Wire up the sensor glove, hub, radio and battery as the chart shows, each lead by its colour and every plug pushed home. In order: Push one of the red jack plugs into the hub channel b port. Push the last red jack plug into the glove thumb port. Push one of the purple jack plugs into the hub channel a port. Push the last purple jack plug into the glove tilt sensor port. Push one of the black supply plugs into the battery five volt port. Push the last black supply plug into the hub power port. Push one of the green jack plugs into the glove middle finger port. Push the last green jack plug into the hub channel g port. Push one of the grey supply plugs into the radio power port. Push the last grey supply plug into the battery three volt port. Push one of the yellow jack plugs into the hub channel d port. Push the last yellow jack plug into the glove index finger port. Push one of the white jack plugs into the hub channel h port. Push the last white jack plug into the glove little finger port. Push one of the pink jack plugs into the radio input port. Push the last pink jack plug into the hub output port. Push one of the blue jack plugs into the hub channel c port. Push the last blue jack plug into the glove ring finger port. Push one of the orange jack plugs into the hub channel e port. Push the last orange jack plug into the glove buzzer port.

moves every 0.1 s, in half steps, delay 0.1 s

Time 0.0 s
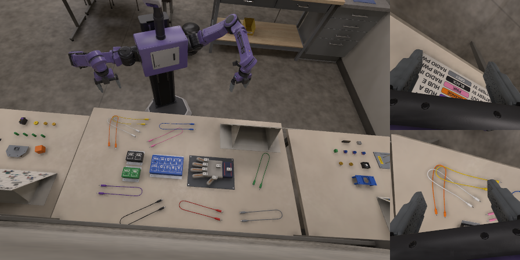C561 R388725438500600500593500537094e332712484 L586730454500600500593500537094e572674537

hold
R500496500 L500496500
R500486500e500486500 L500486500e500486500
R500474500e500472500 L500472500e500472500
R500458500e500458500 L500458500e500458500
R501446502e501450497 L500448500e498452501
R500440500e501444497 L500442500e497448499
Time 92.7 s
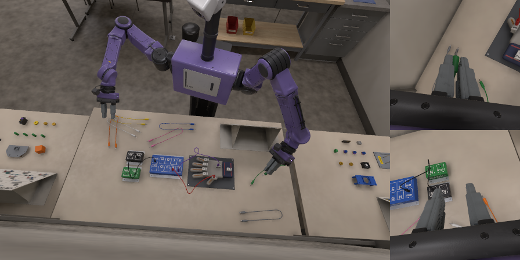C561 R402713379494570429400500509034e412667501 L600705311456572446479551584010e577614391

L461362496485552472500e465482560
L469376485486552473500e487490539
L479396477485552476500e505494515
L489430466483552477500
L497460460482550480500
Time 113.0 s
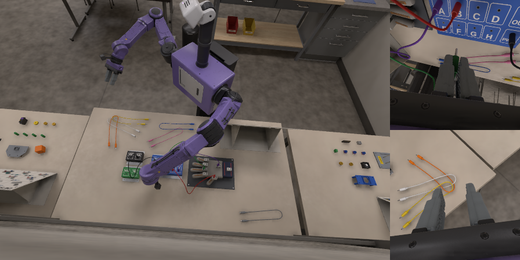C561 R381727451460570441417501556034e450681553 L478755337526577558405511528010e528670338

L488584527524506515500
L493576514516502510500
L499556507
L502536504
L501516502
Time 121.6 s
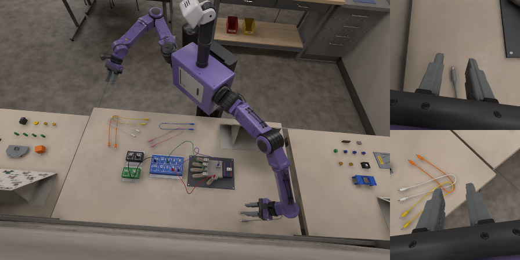C561 R381727451460570441417500556034e450681553 L590771273429571499506508600035e598685336

L506534495515474504500
L503516497507486501500
hold
hold
hold
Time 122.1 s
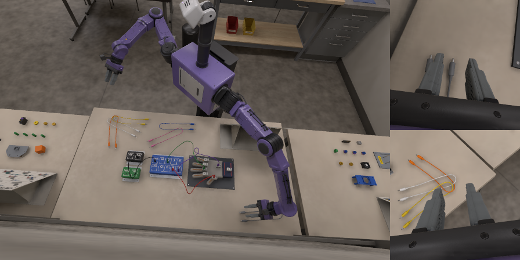C561 R381727451460570441417500556034e450681553 L591775272428570495493500600035e600689337

L496522500500500500489e501520497
Re501506502 L493544499e505544502
Re501504502 L495556498e505558502
L501550497
L504540498
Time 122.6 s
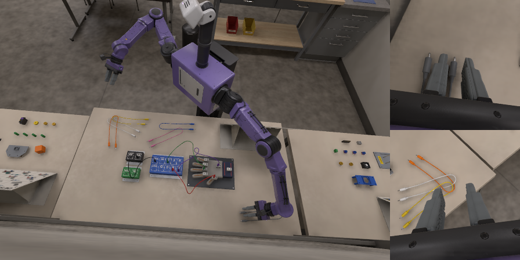C561 R381727451460570441417500556034e450682554 L590785272428569495494500600024e601697337

L502524499
L500510500
hold
L500502500500500500476
hold
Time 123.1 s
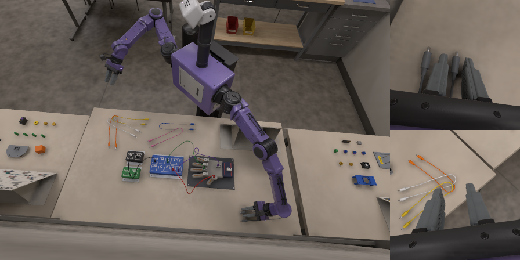C561 R381727451460570441417501556034e450682553 L590787272428569496494500600012e599701336

hold
hold
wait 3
L499492498
L499482498
L494472501498502501500
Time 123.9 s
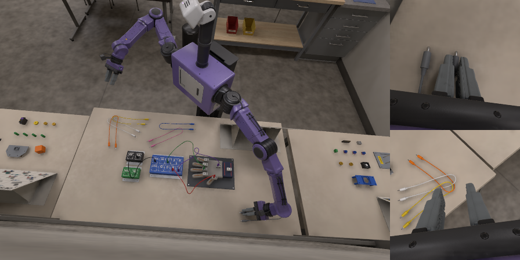C561 R381727451460570441417500556034e450682553 L590786272428569495494500600010e600699337

L486468502496504502500
L481466502496504500500
L480464500496506500500
L457452497487512499500
L429440499477522497500
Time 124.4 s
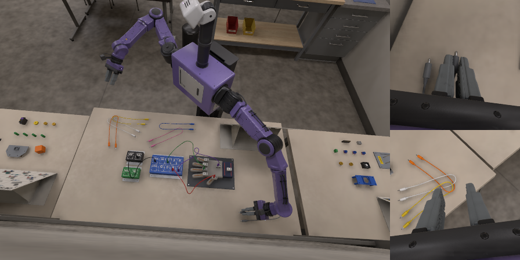C561 R381727451460570441417500556034e450682553 L587779272428569495497503600010e601689337

L398430498465530496500
L379434500461536496500
L367446501457540497500e446422498
L360458502456542496500e449438499
L356470502456542496500
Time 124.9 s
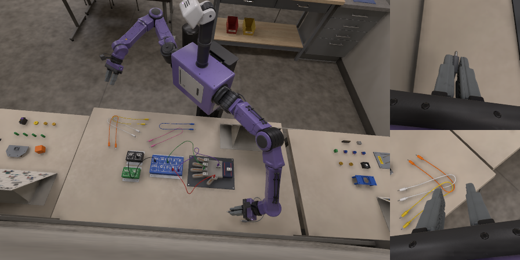C561 R381727452460570441417500556034e450682553 L561765271429570493522532592010e589669336

L353476505456542496500
L350482508456540496500
L351486510456540496500
L350488508456540496500
L350488508455542494500
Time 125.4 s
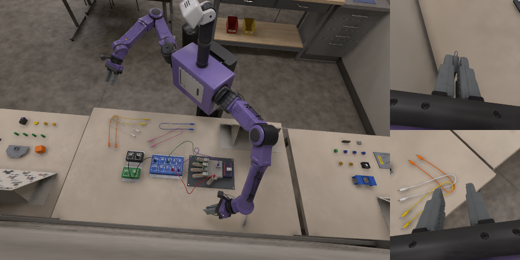C561 R381727451460570441417500556034e450682553 L527761273429570493551558564010e579663335

L350488508455542494500
L350488508455542494500
L350488508456540496500
L349488507456540496500
L352486508456540496500
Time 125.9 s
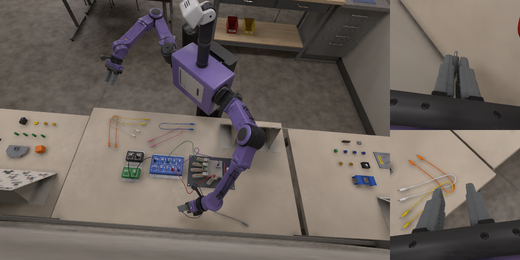C561 R381727451460570441417500556034e450682553 L492758275430571492568570521010e564664332

L352486508455540494500
L359478513455540494500
L368470523455542494500
L383460537456542496500
L398454555455542494500
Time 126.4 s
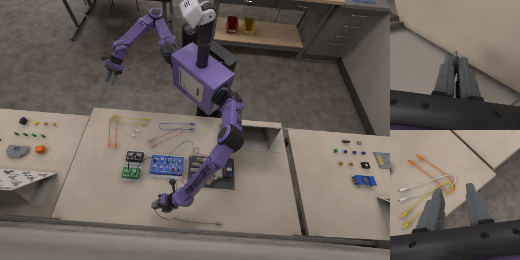C561 R381727451460570441417500556034e450682553 L460754278431571490571565473010e544665333

L407458577457540493500
L411466595457540493500
L410480607457542493500
R500500500 L408490612457542493500
L410504611457542493500
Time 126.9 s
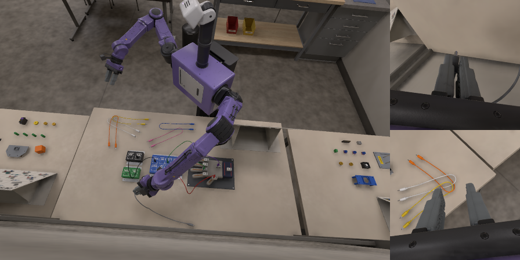C561 R381727451460570441417500556034e450682553 L438746298431571488558544431010e533658341

L412514606457542493500
L424532594459540492500
L436552577461540491500
L455574556466534493500
L471590537471530493500
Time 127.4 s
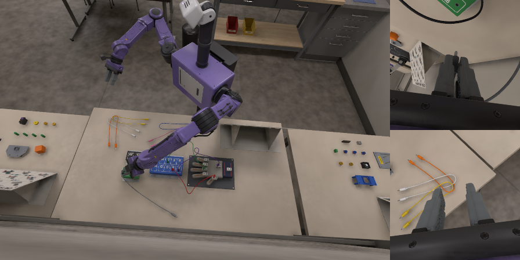C561 R381727452460570441417500556034e450682553 L420753320432572487532514406010e519662348

L484590518479520496500
L494580507486512498500
L501560502
L502538499498502501500
L502518499
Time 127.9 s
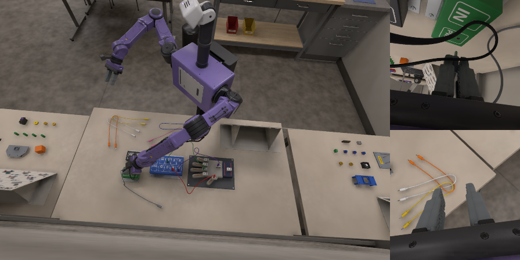C561 R381727451460570441417500556034e450682553 L417771323432572486520500402010e514675346

hold
L502502499
hold
hold
L500504500
L500510500
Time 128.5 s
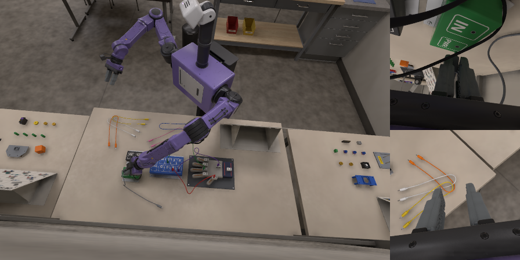C561 R381727451460570441417500556034e450682553 L417772323432572486520501402010e514676346

L500512500
L500510500
L500508500
L500508500
L500508500
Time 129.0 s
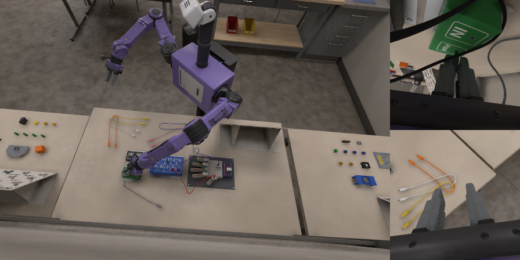C561 R381727451460570441417500556034e450682553 L417774323432572486520501402010e514678345

hold
L500506500
L500506500499500498500
hold
hold
L500510500
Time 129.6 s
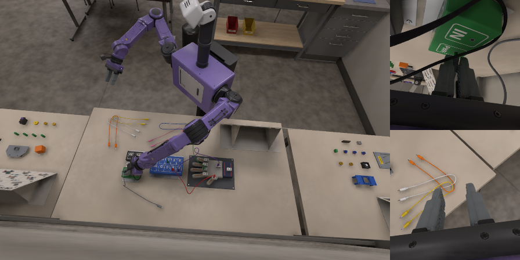C561 R381727451460570441417500556034e450682553 L417775323432572486520500402010e514678345

L500516500
L500522500
L500526500
hold
L500524500
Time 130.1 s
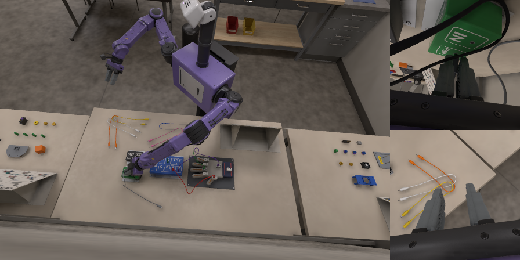C561 R382727452460570441417500556034e450682553 L417776323431571485521500402010e514680344

hold
hold
L500506500
L500500500
L500498500
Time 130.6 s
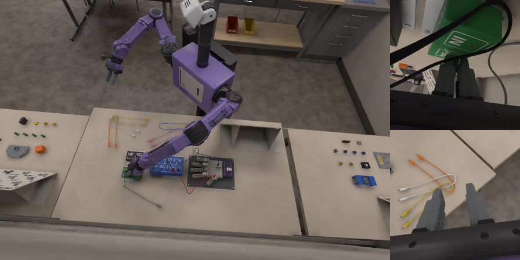C561 R381727451460570441417500556034e450682554 L417777323432572486520500402010e514679345

hold
hold
hold
hold
hold
L500500500500500500510
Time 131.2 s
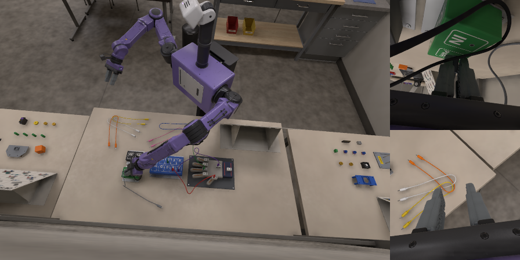C561 R381727451460570441417500556034e450682553 L417776323432572486520500402010e514679345

L500500500500500500509
R500498500
R500482500 L505494502
R500468500e502494499 L512486503
R502470499 L526468504
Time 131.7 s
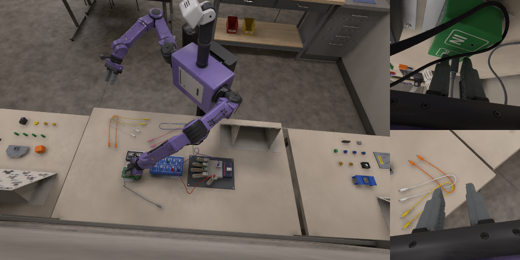C561 R381724451460570441417501556034e450682554 L418775324432572486520500402019e514677345

L538456507503498503500
L544440511522492510500
L546430514542484516503
L541422512559476524500
L535420510568470529504
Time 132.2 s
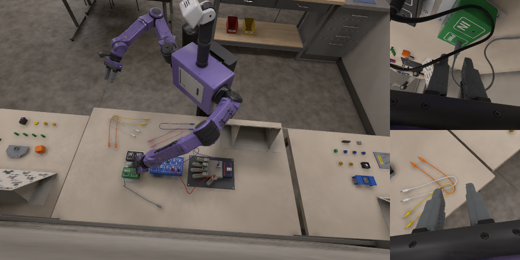C561 R381723451460570441417501556034e450681553 L428760326425566496530528409026e531670337

L527420506570464530500
L519420503572462529503
L513422499572462529500
L514422496573462531504
L518424492573464531500
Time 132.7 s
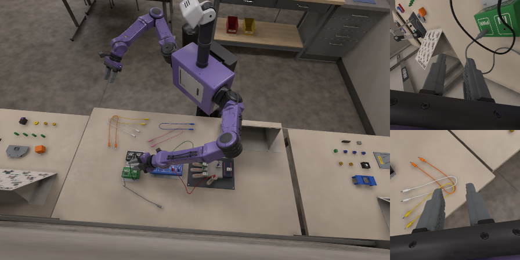C561 R381723451460570441417501556034e450681554 L432744327413549503540574445033e554677328

L524424489573466531500
L533430485572470529500
L544438480570472528503
L556448474565476528500
L566458472563480527500
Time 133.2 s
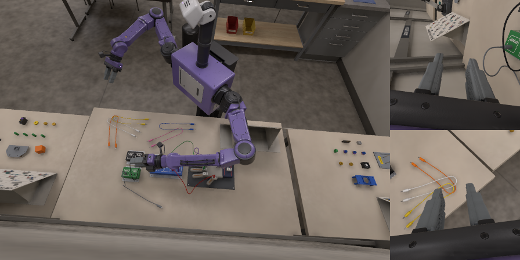C561 R381723451460570441417501556034e450681554 L440729324404527502527596503036e574692326

L574464469557484525500
L578468469556488523500
L578470469553492520500
L579472471552494518500
L578474469550496515500
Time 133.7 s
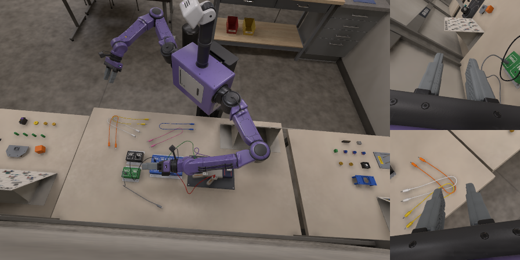C561 R381723451460570441417500556034e450681553 L457721317400510501509588546036e593698332

L579476471551496512500
L578474469553496507500
L579476471554496504500
L581476470557494500500
L581478470561494499500
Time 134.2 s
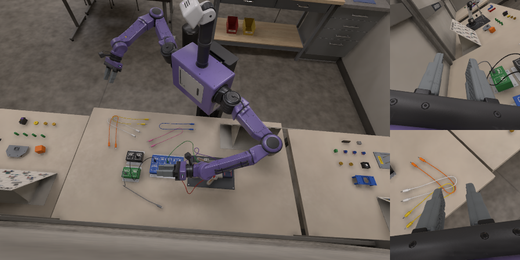C561 R381723451460570441417500556034e450681553 L475715310400504499502562578036e607696341

L578478469565490497500
L576482470567488494500
L570484471566482490500
L563486474560478486500
L547492479549474482500
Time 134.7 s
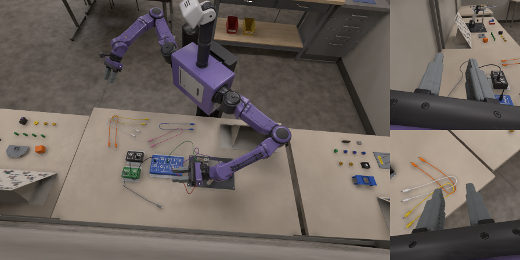C561 R381722451460570441417500556034e450681553 L494711303401514490491512599036e618693352

L532498483538474478500
L514500492523482483500
L505500496
hold
R500500500
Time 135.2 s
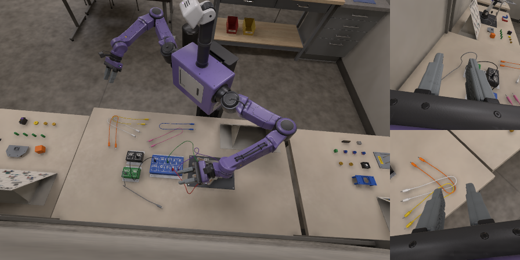C561 R381723451460570441417500556034e450681553 L496710302405524483482500598036e620686355

hold
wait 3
R498500501
hold
hold
hold
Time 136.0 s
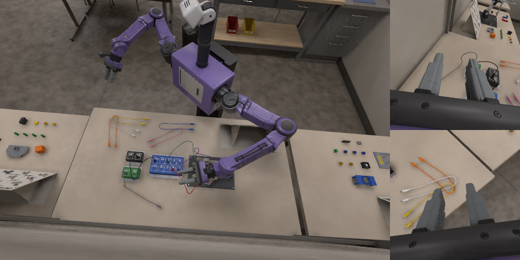C561 R381723451460570441417500556034e450681554 L497710302405524483482500598036e620686355

R500494500 L500494500
R500482500e500482500 L500482500e500488500
R500464500e500464500 L500464500e500470500
R501450502e500450500 L500448500e500454500
R501444502e500448500 L500444500e500446500
R501446502e500448500 L500446500e500446500
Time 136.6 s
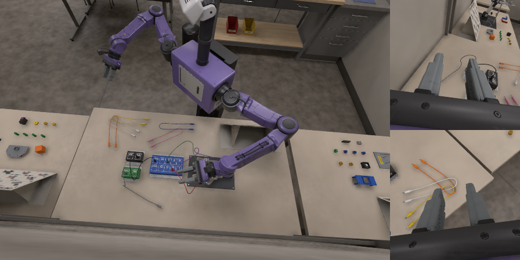C561 R381716452460570441417500556034e450674554 L497703302405524483482500598036e620679355

R500458500e500450500 L500458500e500454500
Le500470500
hold
L500500500
R500498500
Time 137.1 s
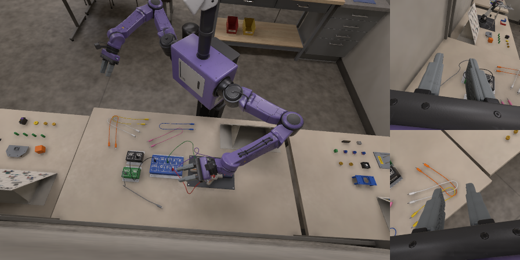C561 R381709452460570441417500556034e450668554 L497697302405524483482500598036e620673355

hold
R500498500
hold
B500500504
B500500512
B500500523
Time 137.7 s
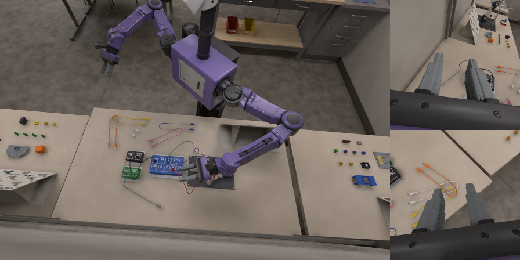C561 R381709450461570440417501555034e449668552 L499697301405524481481500598036e621673357

L502500499 B500500533
R501498497 L504500498 B500500543
B500500551
R501500497 B500500559
B500500565
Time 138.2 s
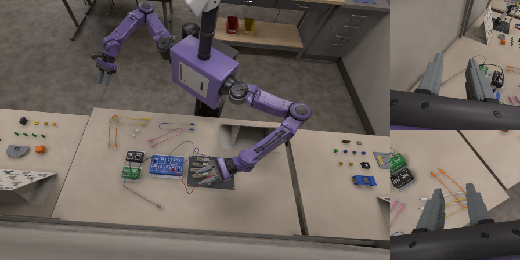C561 R384709425471570435409500541034e434668538 L524697298409524466465500594036e636673373

R502500499 L503500501 B500500571
B500500576
R502498499 B500500580
B500500582
B500500583
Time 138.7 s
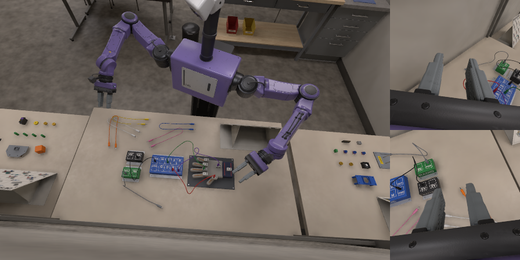C561 R400709381493570429401500511034e414668507 L573697303424524440438500579036e655673405

R500500500 B500500584
B500500583
B500500580
B500500575
B500500570
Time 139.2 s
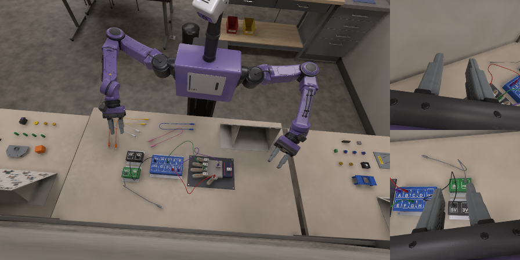C561 R425709349512570430401500484034e404668470 L611697320442524422420500559036e664673443

B500500564
B500500558
R498500501 B500500550
B500500541
L497500499 B500500531
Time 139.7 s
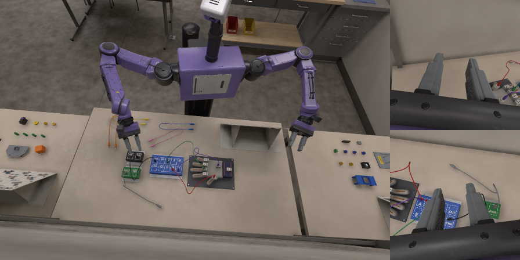C561 R448709330525570434406500465034e403668445 L637697339459524412409500542036e663673470

R498500501 B500500521
R496500502 L497500497 B500500512
hold
hold
hold
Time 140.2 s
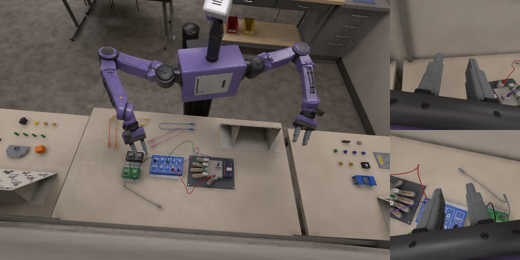C561 R453709327528570435408500461034e404668439 L641697343463524410408500538036e662673476

hold
R504506489500498500500
R507514477500494500500
R515528451500486500500
R520542427500480500500
R527556404499474498500
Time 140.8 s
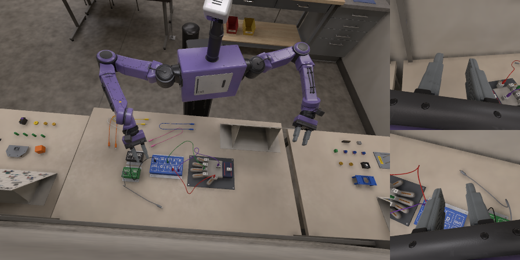C561 R456714317534570438412501452034e402671430 L641697343463524410408500538036e662673476

R530564392499470498500
R533570389498468496500 L500500500
R532578396497468497500
R530592412497468497500
R523604426495468498500
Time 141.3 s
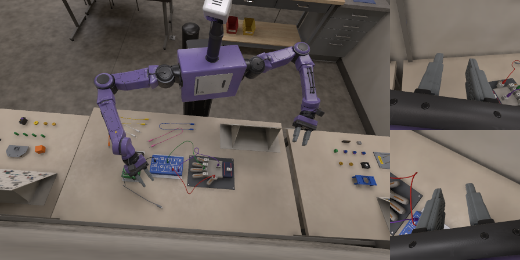C561 R462730295550569447426502433034e405682402 L641697343463524410408500538036e662672476

R520616438494468496500e539560421
R516624447494470496500e545566425
R515632456493470494500
R514628458493470494500
R513620466493472494500
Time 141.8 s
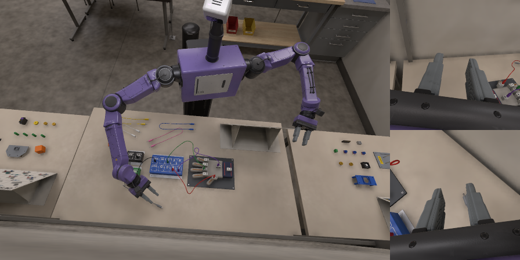C561 R467758283564565459445502416034e417697384 L641697343463524410408500538036e662673476

R510604474493476494500
R506578484494482496500
R503552492495488498500
R502524495
hold
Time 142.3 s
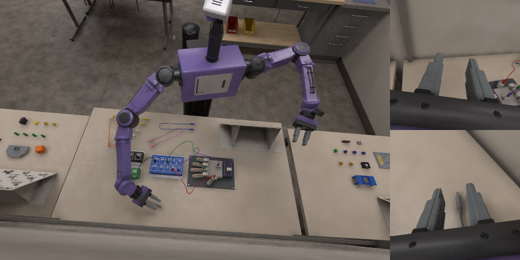C561 R468775279572561466457500409034e430708375 L641697343463524410408500538036e662673476

hold
R498500501
hold
R500506500500500500490
R504526498500502500500
R506552499
